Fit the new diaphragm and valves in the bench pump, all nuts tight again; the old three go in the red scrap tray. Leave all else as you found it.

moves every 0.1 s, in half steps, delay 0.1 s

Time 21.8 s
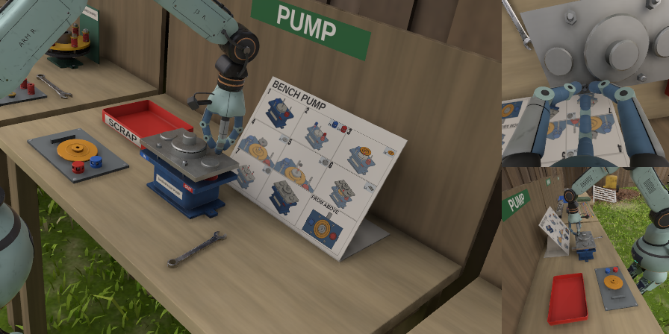C528 R497649552491600500525502597015t500485646i513507646m487508646e434544518

R500500500490612501500
R500500500492612499500
R500500500492612499500
R500500500492612501500
R500500500492610501500
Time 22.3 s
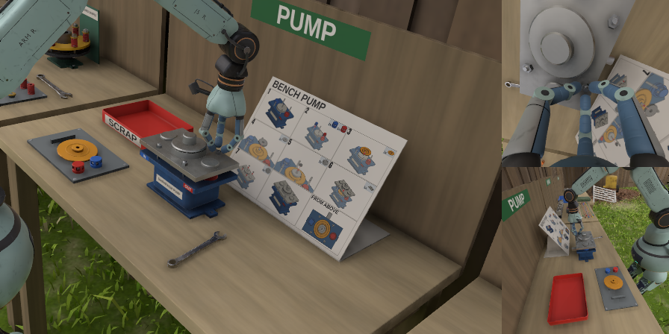C528 R497649553491600500596508525015t500485646i513507646m487508646e434544518

R500500500492610501500
R500500500490612501500
R500502500490610501500
R500502500492610499500
R500502500492612499500
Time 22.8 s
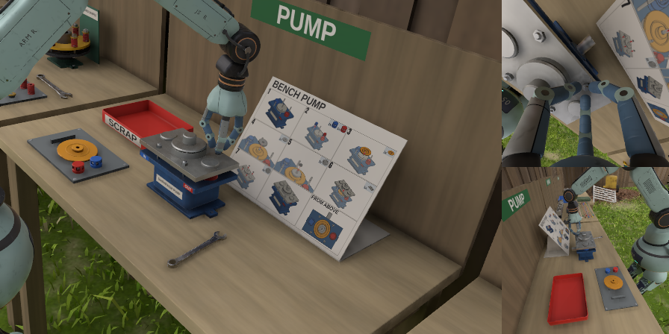C528 R497649553491600500578507437015t500485646i513507646m487508646e434544518

R500502500492612501500
R500504500490610501500
R500506500490606501500
R498510500494582499500
R498512500496552498500
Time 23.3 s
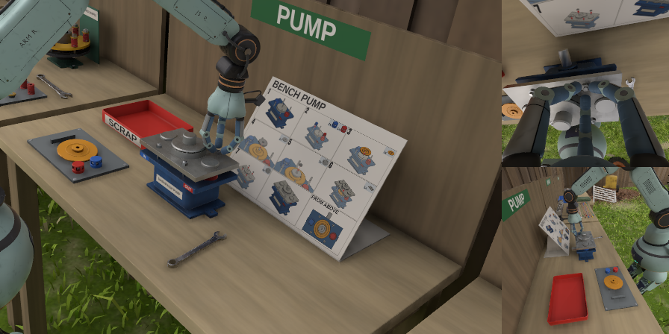C528 R497651552491600500484499401015t500485646i513507646m487508646e435545518

R500506500498526500500
Rm498499501
hold
R498504500m497498501
R498504500500498500500t500505500i496498500m502496501
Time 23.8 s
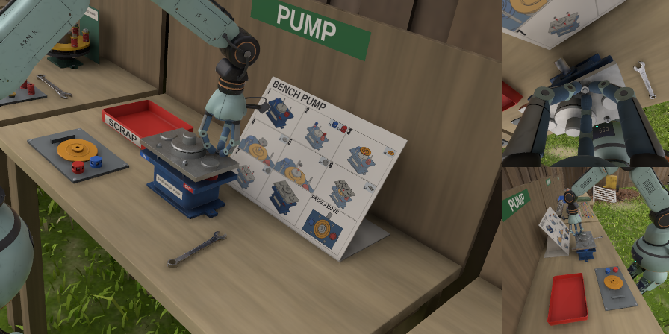C528 R497651552491600500472498404014t500484647i513507646m489508646e435545518

R498504502500492500500
R500504502502482500500t500500499i496498500m503497500
R500504500502472500500t500502499i499499499m501499499
R498504500504460500500t500505498i495495497m506496497
R498504500506432499500m506497496
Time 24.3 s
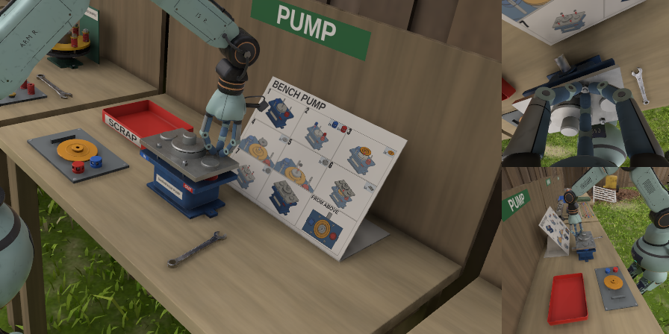C528 R497651552491600500491499400010t500486647i511508647m490506647e435545518

R500502500508404499500i495495497m506497497
R500502502508388499500i495494497m505498497
R500502502508386499500m505499498
R500502502508386501500
R498502502510386501500
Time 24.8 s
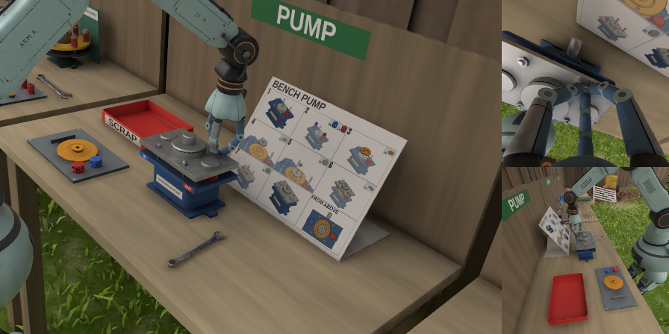C528 R497651552492600500577506437008t500488646i511508647m491505646e435545518

R498504500510386501500
R498504500508386501500
R498504502508386499500i496493497m506499498
R498504502510386501500
R498502500508386501500
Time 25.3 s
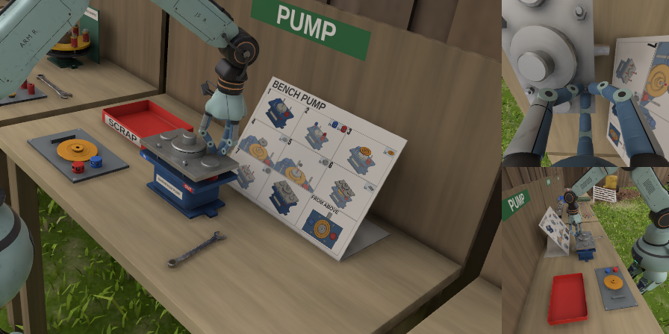C528 R497651552492600500593508535008t500489646i511507646m490506647e435545518

R498504500508384501500i495494497m508500497
R498504502508386501500
R498504500510386501500t500502499i494496497
R496504500510384501500m507499497
R496504500508386499500
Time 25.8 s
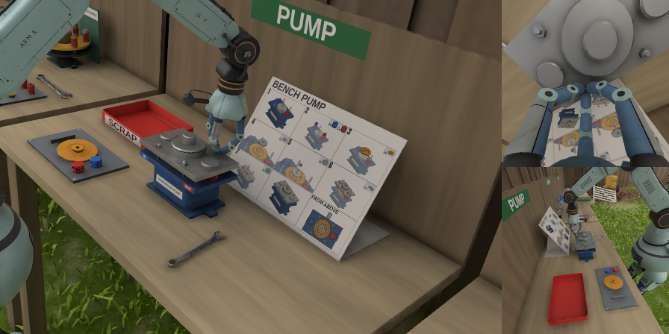C528 R497651552491600500516501599007t500489646i511505646m490507647e435545518

R496504500508386499500i495497497
R496504500508386501500
R498504500508386501500
R498504500508386501500i497499499m508498497
R496504500508386501500
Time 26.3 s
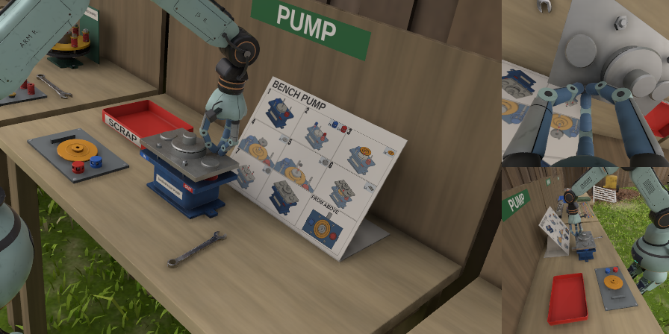C528 R497651553491600500417493556006t500488646i509504645m491506647e435545518

R496504500508386501500
R498506498510384499500
R498506498508394499500
R498506498504432502500i498500500m506497497
R498506500502474502500
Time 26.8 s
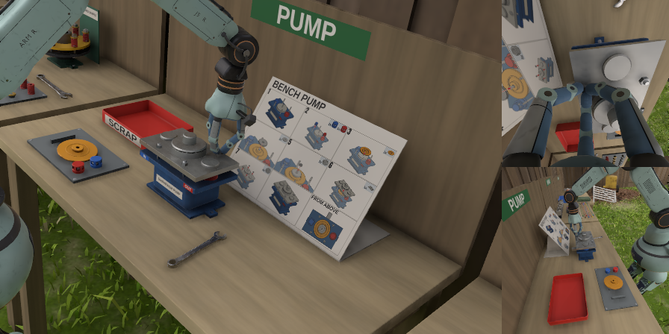C528 R497651553491600500403492477005t500488647i509504645m493506646e435545518

hold
Rt500504498i497499499m502497498
hold
R500502500498504500500t500503499i499500500m500498500
R500496500498518500500t500499500i503502501m496501501
R500494500496554500500t500497500i505503502m494502502
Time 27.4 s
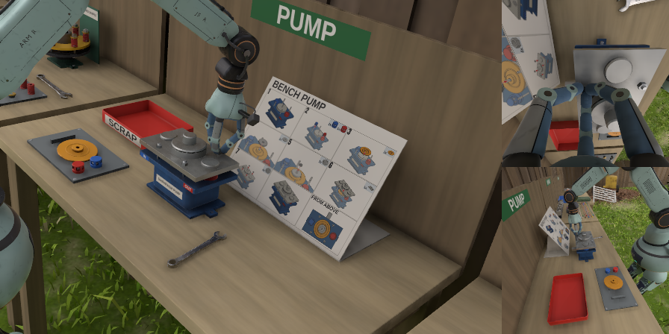C528 R497650553491600500402492480004t500488646i508504645m493505645e435545518

R500494498492590501500m494503501
R500494500492608501500i503502501m496502501
R500496500492612499500
R500498500490612499500i501501500
R500500500490610501500
